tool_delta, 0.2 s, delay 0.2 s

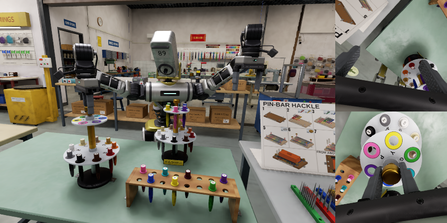R -297 176 661, 0 100 -1, -66 1 75, 31. L 328 85 740, 0 100 0, -92 0 -39, 110. Base. Camera 477, 1 26 97, 100 -2 0

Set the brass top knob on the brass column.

R500499501500501610494 L500500500 B500500500
